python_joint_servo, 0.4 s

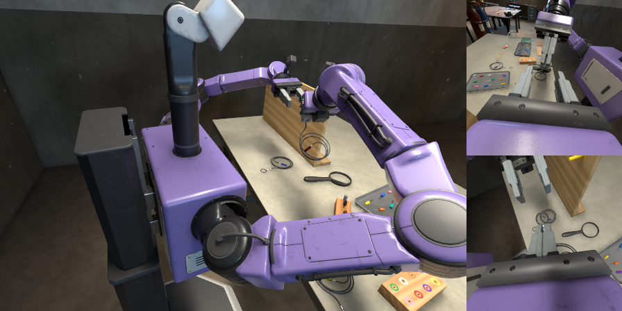R joints 124 41 95 110 -43 -68 -153, 430 31 285, 27 69 -67, 93 -37 0, 4. L joints 115 61 85 96 151 84 -96, 453 116 302, -21 -95 -21, -97 23 -5, 46. Torso joints 569. Base. Camera -64 -488 549, 37 77 -52, 91 -41 4
right.servo_j([2.164, 0.707, 1.661, 1.914, -0.746, -1.193, -2.673])
right.gripper.move(0.004)
left.servo_j([2.004, 1.061, 1.485, 1.681, 2.635, 1.458, -1.673])
left.gripper.move(0.046)
torso.move(0.569)
base.move(0.000, 0.000, 0.000)

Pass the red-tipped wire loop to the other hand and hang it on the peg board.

right.servo_j([2.165, 0.708, 1.662, 1.910, -0.748, -1.191, -2.675])
right.gripper.move(0.000)
left.servo_j([1.974, 1.018, 1.490, 1.660, 2.648, 1.481, -1.727])
